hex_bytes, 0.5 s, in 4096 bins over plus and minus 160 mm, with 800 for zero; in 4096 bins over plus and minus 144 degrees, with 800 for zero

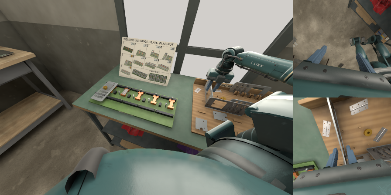R 392 391 453, 0 100 0, 94 0 -33, 27. L -419 270 32, 0 100 0, 100 0 9, 94. Base. Head -25 46. Camera 480, 0 72 70, 100 0 0

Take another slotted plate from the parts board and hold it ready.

80080081F800800800FF6800800800800800800249800800800800800
